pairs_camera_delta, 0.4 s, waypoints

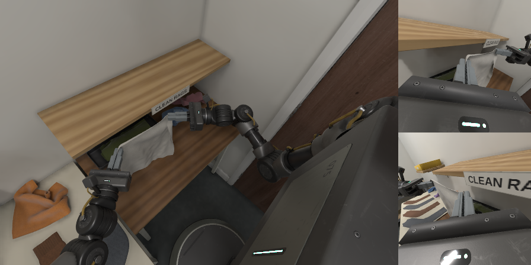R -110 -61 730, -99 3 -14, -10 -83 55, 2. L -263 66 618, 1 -80 60, 99 9 10, 2. Camera 868, 13 -56 -82

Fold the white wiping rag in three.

R: position x=+1 y=+11 z=+9 rotation rx=+0.3 ry=+1.6 rz=+0.3 grip=-1 | L: position x=+9 y=-12 z=-7 rotation rx=+0.2 ry=-0.1 rz=-0.3 grip=-2
